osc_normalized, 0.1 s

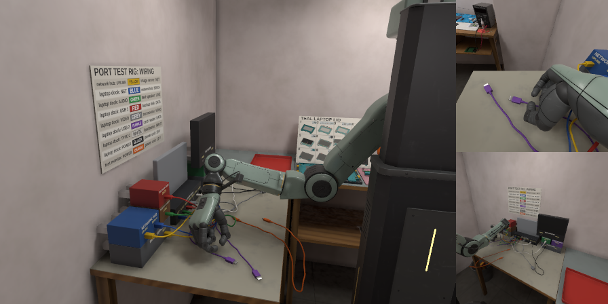R -119 519 27, -12 -41 -90, -90 42 -7, 5, tips 22 39 129, 24 74 131, 8 52 89, -13 49 80. Base. Camera -871 313 545, 94 23 -27, 24 -97 1

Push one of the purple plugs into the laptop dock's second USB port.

[-0.010, -0.018, -0.029, 0.005, 0.004, 0.000, 0.91, 0.000, 0.000, 0.000, 0.000, 0.000, 0.000, 0.000, 0.000, 0.000, 0.000, 0.000, 0.000, 0.000, 0.000, 0.000]
